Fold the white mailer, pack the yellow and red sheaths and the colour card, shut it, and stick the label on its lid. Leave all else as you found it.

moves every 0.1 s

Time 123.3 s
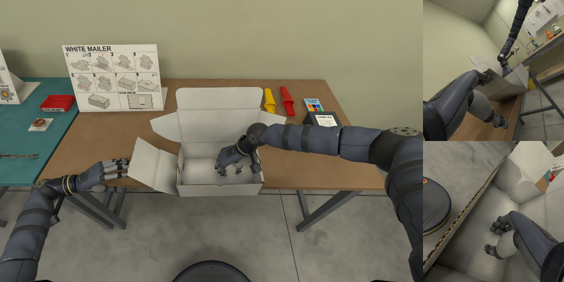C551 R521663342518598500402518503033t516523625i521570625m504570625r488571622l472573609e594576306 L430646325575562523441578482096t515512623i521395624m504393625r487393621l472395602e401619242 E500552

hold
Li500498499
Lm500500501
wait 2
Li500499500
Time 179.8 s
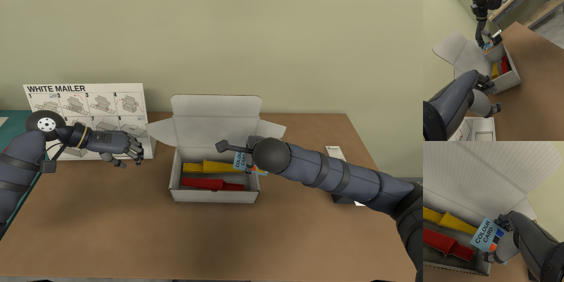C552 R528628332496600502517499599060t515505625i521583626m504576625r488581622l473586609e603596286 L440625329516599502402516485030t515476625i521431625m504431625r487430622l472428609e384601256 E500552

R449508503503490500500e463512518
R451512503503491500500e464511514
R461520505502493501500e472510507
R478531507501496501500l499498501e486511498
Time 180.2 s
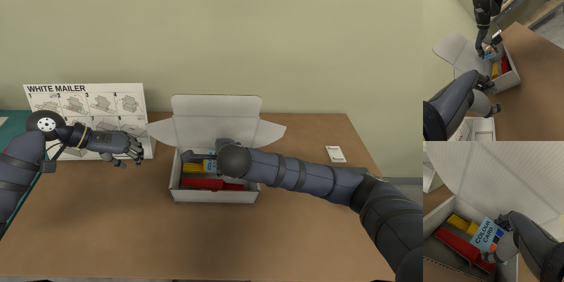C552 R507634334496600504504496600060t515505625i521583626m504576625r488581622l473586609e587601293 L440625329516599502402516485030t515476625i521431625m504431625r487430622l472428609e384601256 E500552

R492537506e495511492
R499537505e500510490
R501534503r500498500l501499500e501508491
R502531501501500500500
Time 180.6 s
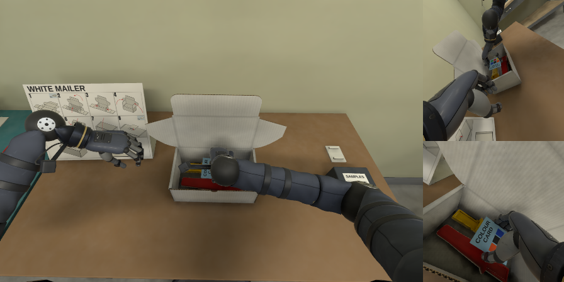C552 R505650337495600505502496600060t515505625i521583626m504576625r488581622l472586610e585605289 L440625329516599502402516485030t515476625i521431625m504431625r487430622l472428609e384601256 E500552

R501522500
R501510500
hold
hold
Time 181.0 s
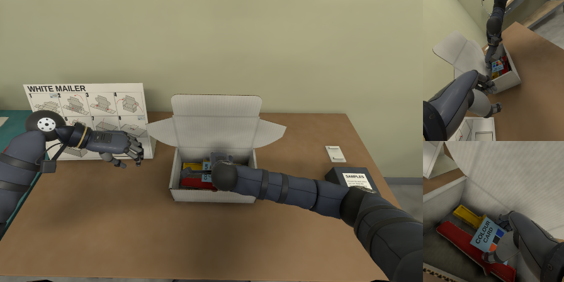C552 R505655337495600505502495600060t514504625i521582626m504576625r488581622l473586609e585607288 L440625329516599502402516485030t515476625i521431625m504431625r487430622l472428609e384601256 E500552

hold
Rt500507500i500497500r500499500l500499500
Rt500501500i500500501r500500501l500501500
Rt500498500i500502500m500502500r500502500l501500500
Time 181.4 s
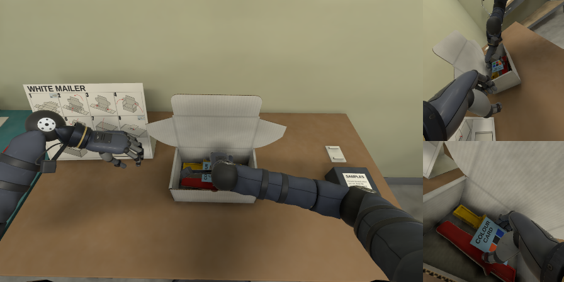C552 R505655337495600505502495600061t514504624i521583626m504576625r488581622l472586609e585607288 L440625329516599502402516485030t515476625i521431625m504431625r487430622l472428609e384601256 E500552

R501503499t500497500i500502500m500503500r500503500l500504500
R501503499t500496500i500503499m500505500r500504499
Rt500492500i500510500m500512500r500512500l500507498
Rt501489499i500512499m500518500r500514500l500508497
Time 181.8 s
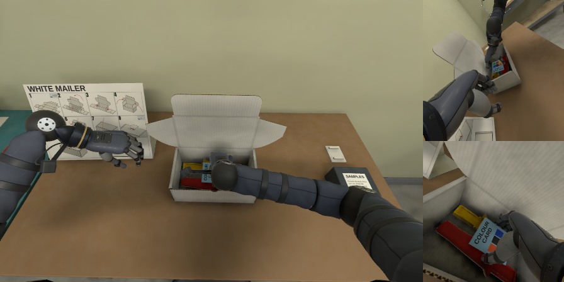C552 R505655337495600505502495600071t514499624i522588626m504582625r488587622l473591609e585607288 L440625329516599502402516485030t515476625i521431625m504431625r487430622l472428609e384601256 E500552

Rt501488498i500509500
Rt500492498m500509500
Rt500495498
hold
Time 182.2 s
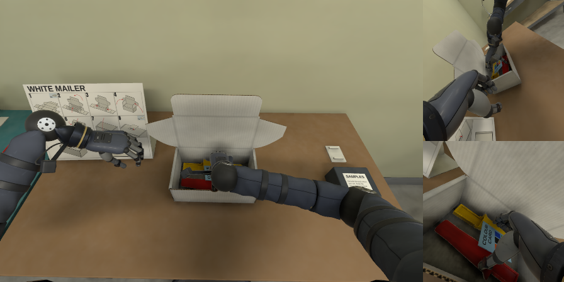C552 R505656337495600505502495600095t516487622i522597626m504597625r488598622l473597606e585607288 L440625329516599502402516485030t515476625i521431625m504431625r487430622l472428609e384601256 E500552

Rt500501500
Rt500505501
Rt500507502
Rt500508502
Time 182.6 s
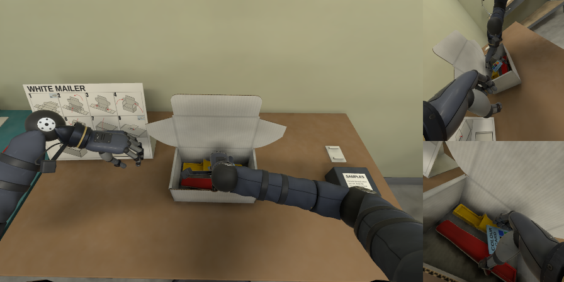C552 R505656337495600505502495600093t515489623i522597626m504597625r488598622l473597606e585607288 L440625329516599502402516485030t515476625i521431625m504431625r487430622l472428609e384601256 E500552

hold
R500497500
R500482500t500503501
R500466499t500500501
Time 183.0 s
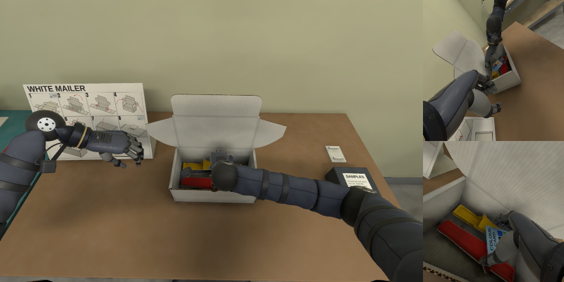C552 R505652337495600505502495600086t516496624i522597626m504597625r488598622l473597606e586606288 L440625329516599502402516485030t515476625i521431625m504431625r487430622l472428609e384601256 E500552

R500457497e502488512
R501455493500499499500t500501500e502486514 L503497500500498501500
R507453490501495496500e506483513 L516482503498486505500
R515453487502489492500e513478512 L530466505496473509500
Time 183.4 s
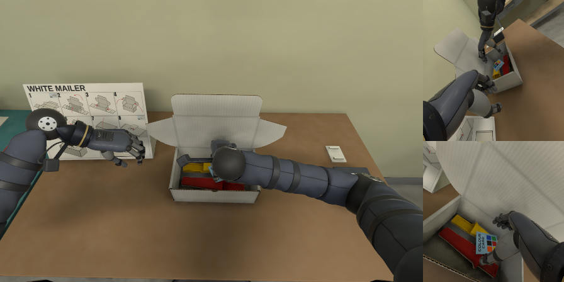C552 R507632334498600506499494600086t516496625i522597626m504597625r488598622l473597606e588600293 L443622330512599502404512476030t515476625i521431625m504431625r487430622l472428609e384601257 E500552

R525455485504482488500e524472510 L537458505496467511500
R535460484505477485500e536466505 L536460506497468510500
R545468489502474489500 L522475504498480505500
R552476496497474495500 L507492501499493501500
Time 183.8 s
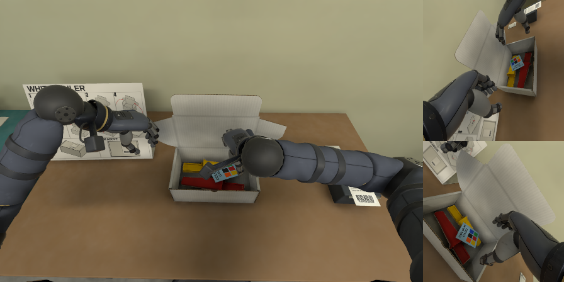C552 R521615328512598514466491593086t515496625i522597626m504597625r488598622l473597606e603586294 L455606332498600500421498439030t515476625i521431625m504431625r487430622l473428609e388598271 E500552

R556482500493474501500 L500500499500499500500
R557485502491475504500 L499500499
R558486504490476506500
R555487506491478506500
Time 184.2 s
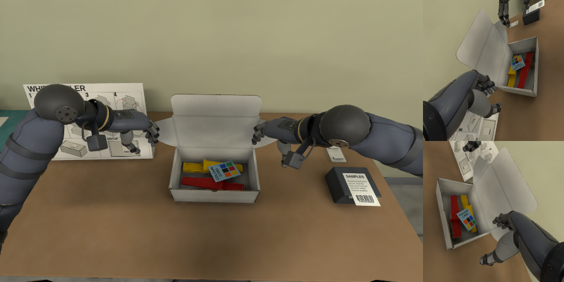C552 R546608328505600504433500574086t515496625i522597626m504597625r488598622l473597606e630567271 L455606332498600500422499438030t515476625i521431625m504431625r487430622l473428609e388598271 E500552

R535491506495487505500
R512496503
R501500501
hold
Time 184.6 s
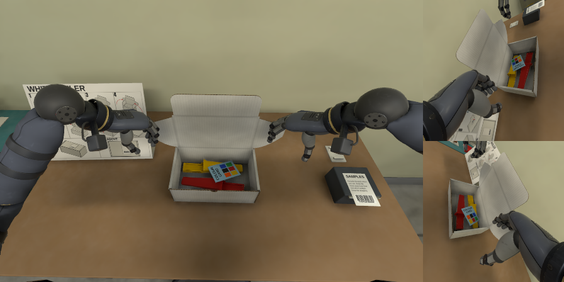C552 R555606329500600500425500566086t515496625i522597626m504597625r488598622l473597606e634562263 L455606332498600500422498438030t515476625i521431625m504431625r487430622l473428609e388598271 E500552

hold
hold
R501500500 L501499499
R501500499 L502499499
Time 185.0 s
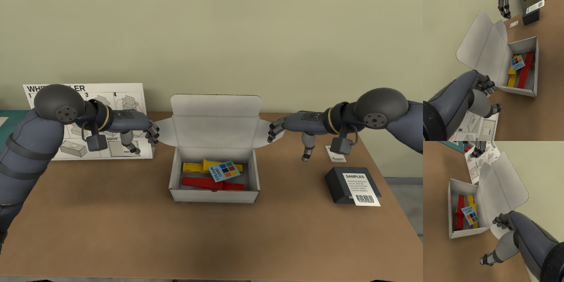C552 R555606329500600500425500566086t515496625i522597626m504597625r488598622l473597606e634562263 L455606331498600500422498438030t515476625i521431625m504431625r487430622l473428609e388598271 E500552

hold
hold
hold
B497500500
